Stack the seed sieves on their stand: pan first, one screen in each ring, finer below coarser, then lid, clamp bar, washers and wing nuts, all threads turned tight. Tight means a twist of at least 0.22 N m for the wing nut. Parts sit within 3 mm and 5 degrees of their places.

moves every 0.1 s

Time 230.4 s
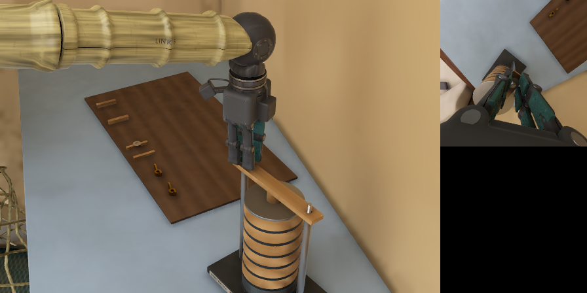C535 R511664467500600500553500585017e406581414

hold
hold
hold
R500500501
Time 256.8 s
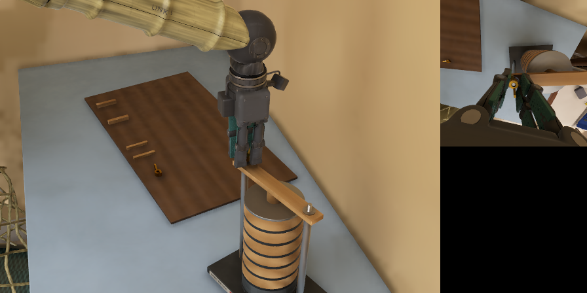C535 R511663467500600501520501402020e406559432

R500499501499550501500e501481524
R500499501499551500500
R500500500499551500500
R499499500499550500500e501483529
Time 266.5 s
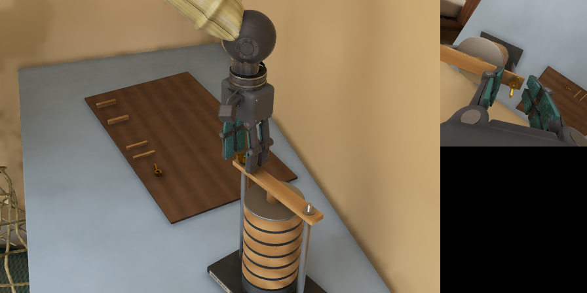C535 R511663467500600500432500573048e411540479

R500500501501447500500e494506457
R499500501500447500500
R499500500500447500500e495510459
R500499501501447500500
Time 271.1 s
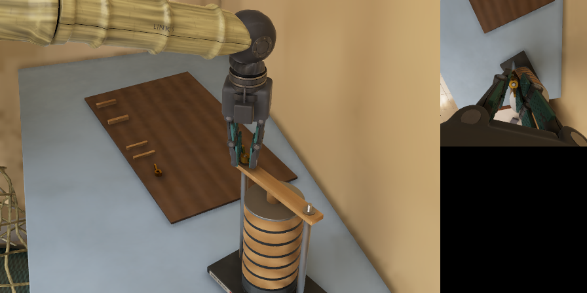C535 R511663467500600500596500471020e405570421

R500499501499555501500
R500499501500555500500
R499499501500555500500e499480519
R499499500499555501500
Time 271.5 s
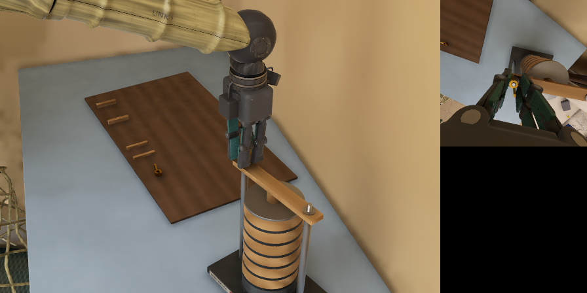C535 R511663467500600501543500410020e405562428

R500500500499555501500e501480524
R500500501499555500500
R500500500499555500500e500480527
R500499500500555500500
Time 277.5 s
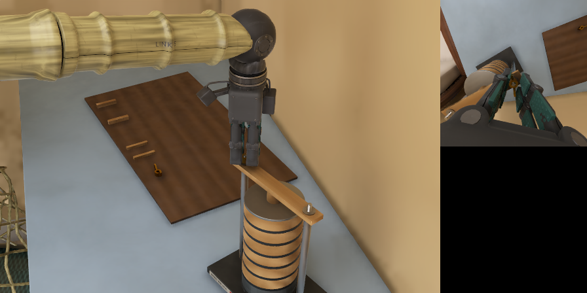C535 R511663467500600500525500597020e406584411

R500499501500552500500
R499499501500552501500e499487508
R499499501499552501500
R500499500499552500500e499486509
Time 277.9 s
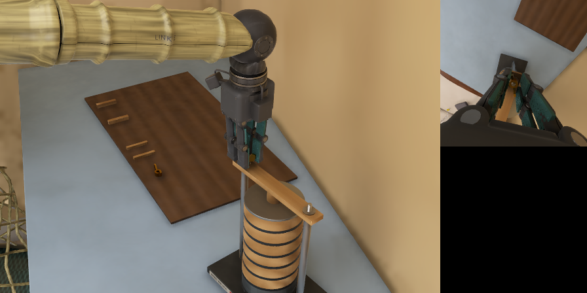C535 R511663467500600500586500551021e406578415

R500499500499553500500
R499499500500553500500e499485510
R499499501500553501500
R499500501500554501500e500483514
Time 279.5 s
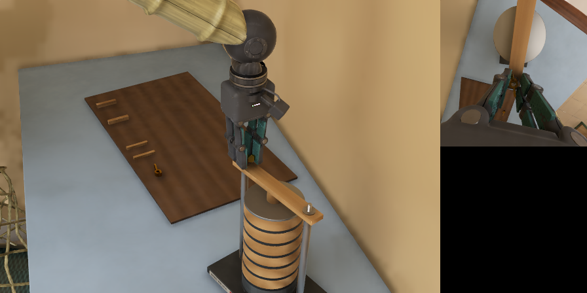C535 R511663467500600500407500462021e407546453

R499500500499555501500e504486538
R499499500499555501500
R500499500499555500500e505490541
R500499500499555500500
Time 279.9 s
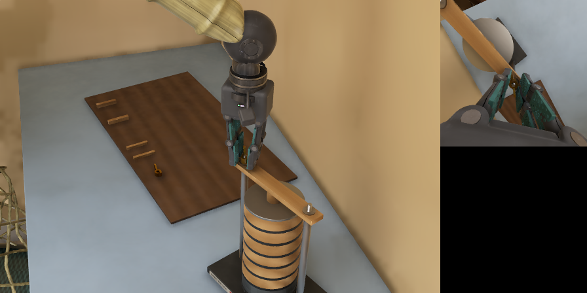C535 R511663467500600500410500543021e410541470

R500500500499555500500e506495542
R500500500499554500500
R500500500500540500500
R500500500500518500500
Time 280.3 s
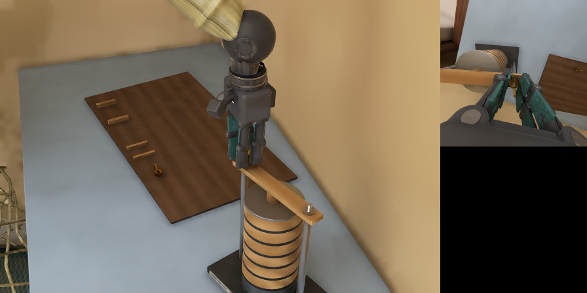C535 R511663467500600500463500593020e412539486

hold
R500500499499500500500
hold
hold
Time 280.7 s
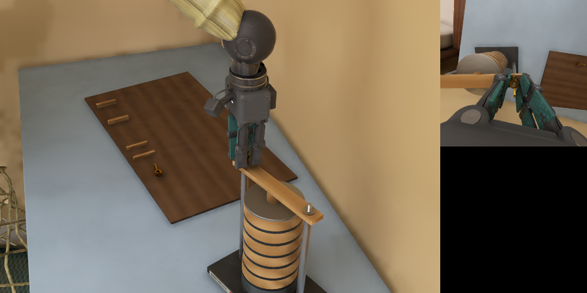C535 R511663467500600500467500594020e413539488

R500499501500498500528
R500499501500488500500
R499500501500476500500e497500479
R499500500500462500500
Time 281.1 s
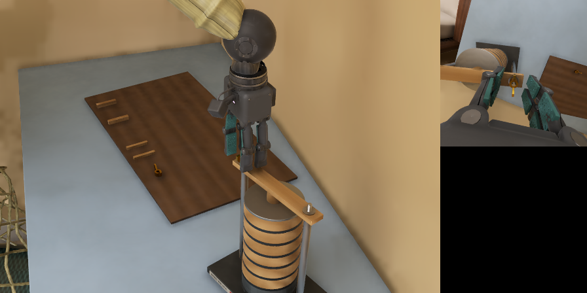C535 R511663467500600500450500587048e412539484

R500500499501451500500
R500500500501446500500e494507456
R500500501501446500500
R499499501500446500500e495510458
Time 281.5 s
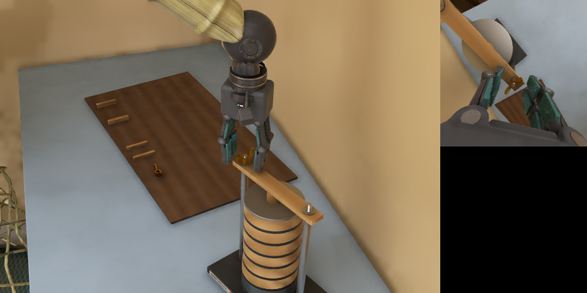C535 R511663467500600500407500536048e409542466

R500499501500445500500
R500499501501445500500
R500500500501446500500e496517461
R500500500501446499500
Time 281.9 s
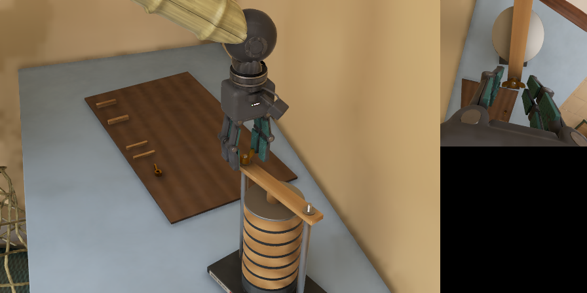C535 R511662467500600500415500447048e407548449

R499500501501446499500
R499499501500445500500e498520468
R500499501500449500500
R500500500500469500500
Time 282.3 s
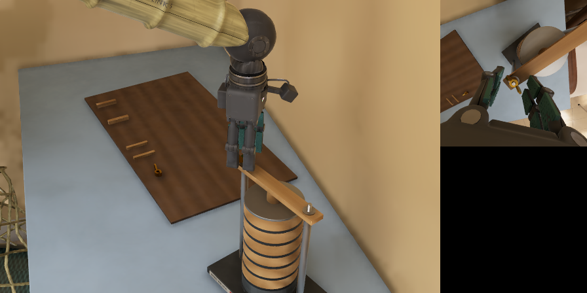C535 R511662467500600500471500404048e406556436

R500500501500489500500
hold
R499499502500500500472
hold
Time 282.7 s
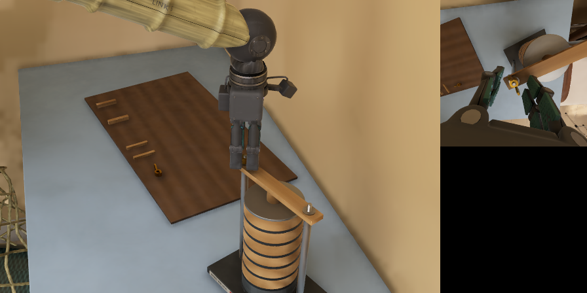C535 R511662467500600500489500401048e406557435

hold
hold
R500499500500501500500
hold
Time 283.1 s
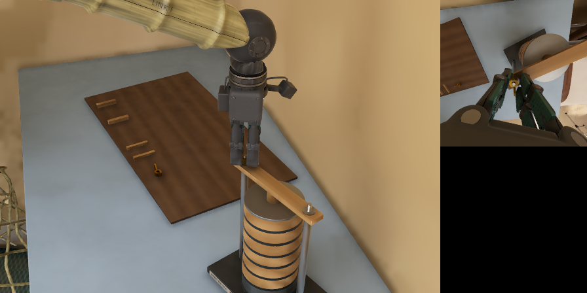C535 R511663467500600500489500401021e406557435

hold
hold
R500500500500520500500e500494508
R500500500500540500500
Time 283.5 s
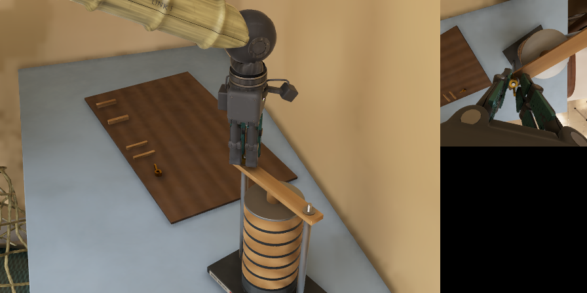C535 R511663467500600500469500405021e406556436

R500500501499547500500e501483525
R499499501499548501500
R499499500500548501500
R500499500500548500500e502484530
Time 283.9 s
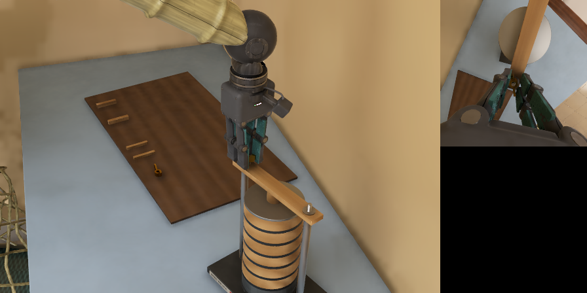C535 R511663467500600501414500449021e407549448

R500500500499548500500
R499500500499548500500e503487533
R499500500499548500500
R499500500500544501500
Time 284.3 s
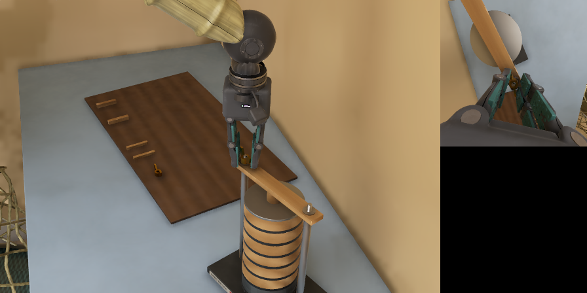C535 R511663467500600500402500518023e408543462

R499499500500528501500
hold
R499499500499502500500
hold
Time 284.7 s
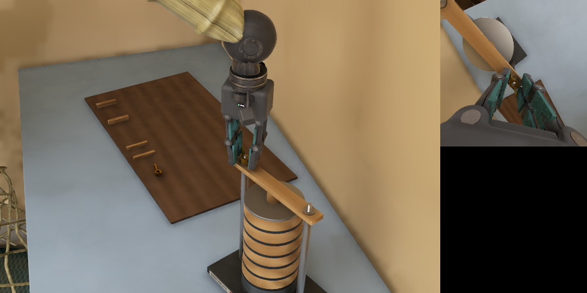C535 R511663467500600500406500534025e409541468

R499499500499501500523
hold
hold
hold
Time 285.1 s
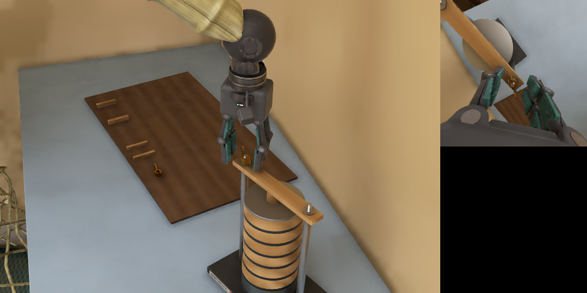C535 R511662467500600500406500534048e409541468

R500498501
R500489500e495497496
R499478502500499500482
R496475508500497500500
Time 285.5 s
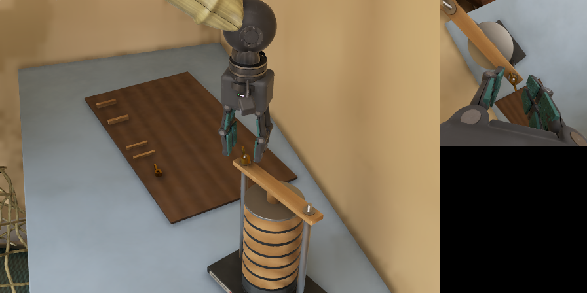C535 R511656467500600500406500533038e407540468

R490479518500494500500
R483490531500490500500
R477501541500488500500e487488509
R473514542500487500500
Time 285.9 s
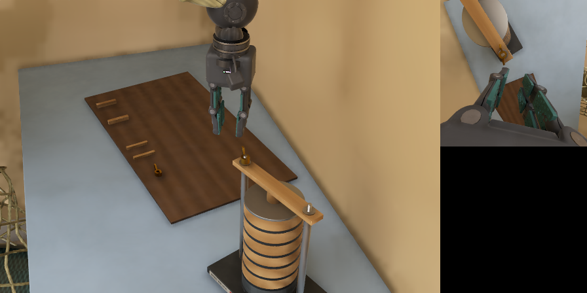C535 R503654482500600499402501519030e402534471

R474524540501487500500
R474532537501487501500
R475535534500488501500e507503509
R476536533500488500500
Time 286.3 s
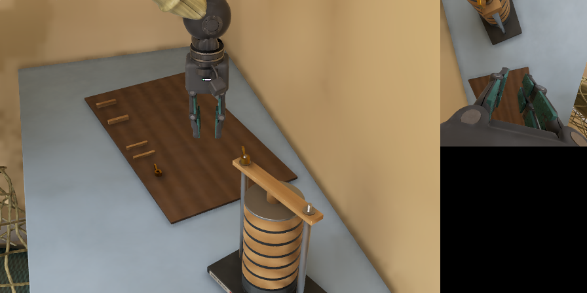C535 R492668498500600499400500500030e402533476

R476536532501488500500
R476536533501488500500
R476537532500488500500e514508515
R476537532500488500500
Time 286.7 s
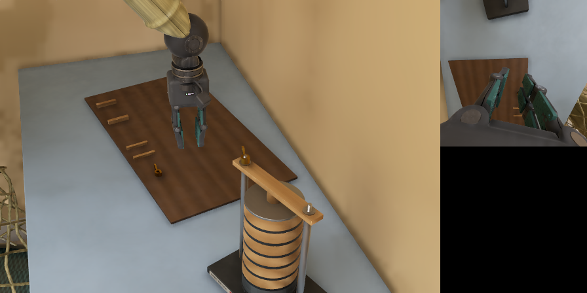C535 R482685512500600499402500481030e408536483

R476537532501488500500
R476536533501489500500
R476536532500489500500
R476536532500488500500e518515526
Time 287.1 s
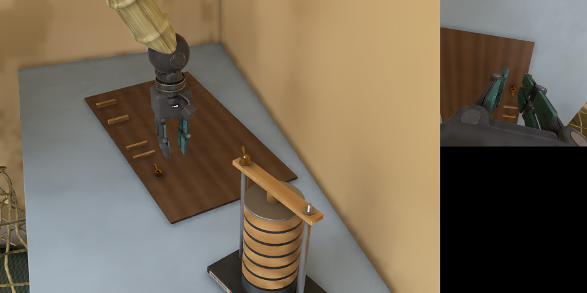C535 R472701526500600499407500464030e415541495

R476536532501488500500e518517527
R477534529501491500500e515516531
R480529527500495500500
R485521521
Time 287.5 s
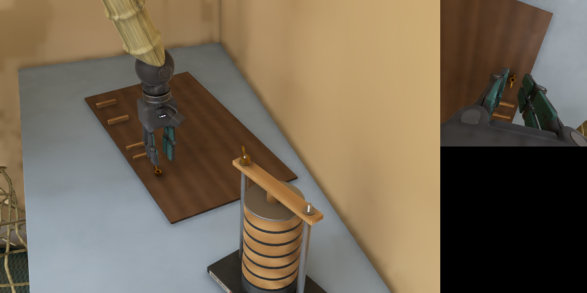C535 R463715539500600499411500454030e422548508

R491512513
R495506505501500500500
hold
hold
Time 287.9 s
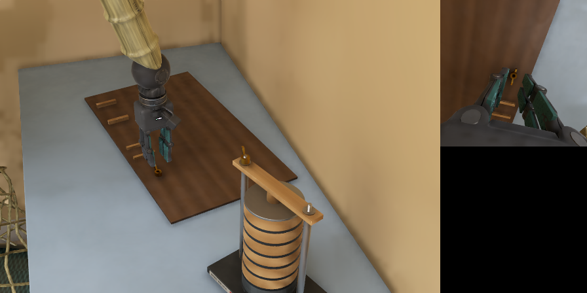C535 R462718541500600500411500454030e423550513

R500499501
hold
hold
hold
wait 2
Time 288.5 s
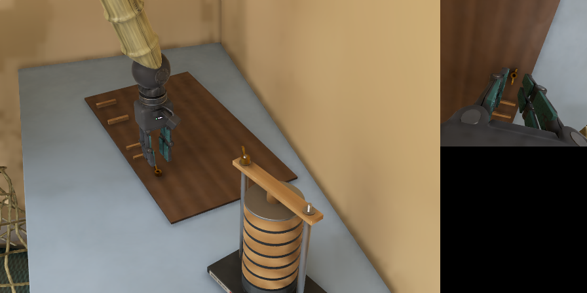C535 R462717542500600500411500454030e423550513

R500513500500501500500
R500525500
R500525500
R499516499
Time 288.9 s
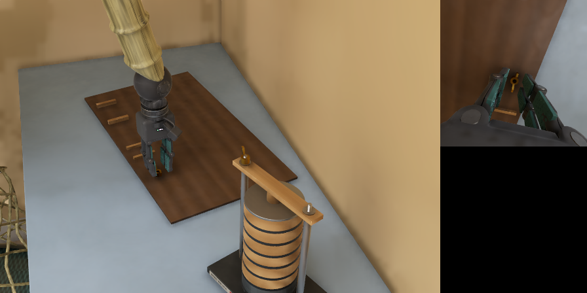C535 R462726541500600500411500454030e428555517

R498509499
R499506500
R500506501
R500506501
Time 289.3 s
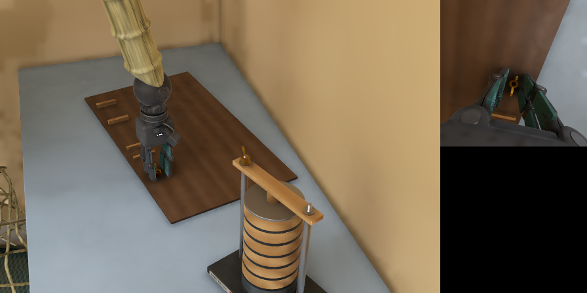C535 R462729541500600500411500454030e429558518

R500503500
hold
R500500500500500500470
hold
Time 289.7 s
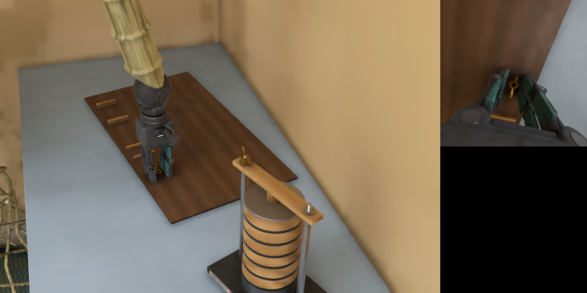C535 R462730541500600500411500454030e430559519

hold
hold
hold
hold
R500492500
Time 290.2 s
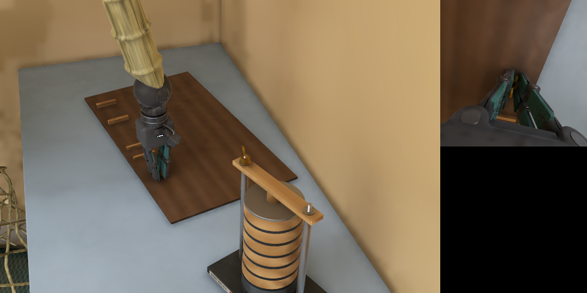C535 R462730541500600500411500454012e430559519

R501483499
R505475496500496500500e491484478
R510471491500490500500
R517473484500486500500
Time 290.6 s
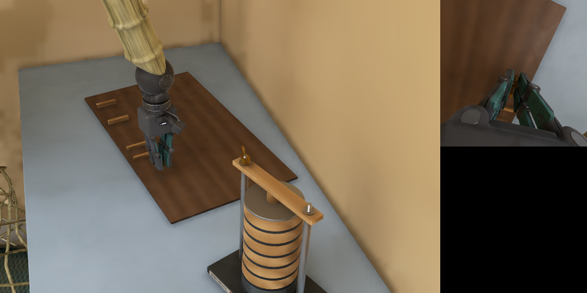C535 R465719538500600500416500446012e426552511

R522475480500483500500
R525477478500482501500
R527478477500482500500
R528479477500481500500
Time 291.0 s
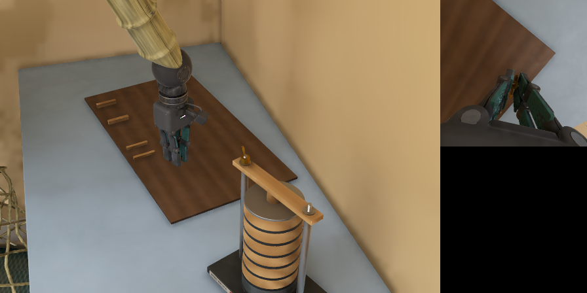C535 R474710530500600500431500428012e424550491

R528479477500481500500e498505452
R528479476500482500500e497507454
R528479475500482499500e496508458
R527479476500481499500e496509461
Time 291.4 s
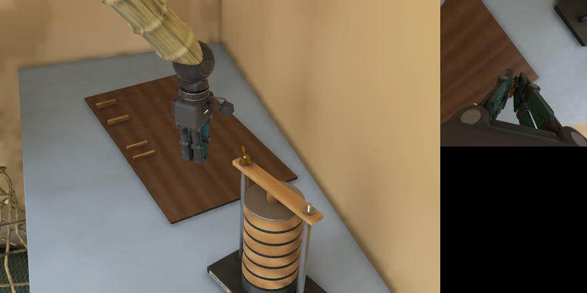C535 R488699517500600500457500410012e422553470

R527479477500481500500
R528479476500482500500
R528480476500482500500
R528480476500482499500
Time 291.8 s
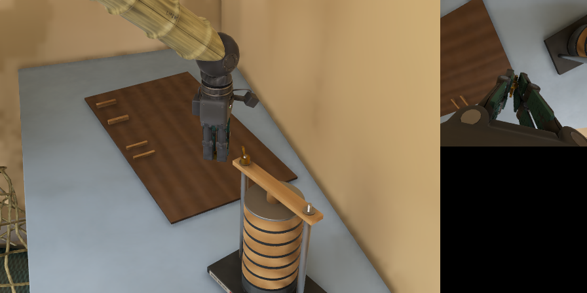C535 R499690506499600500484500401012e421558456

R528479476500482499500
R528479476500481500500e499514476
R528479476500481500500e500515478
R528479476500482499500e500513482
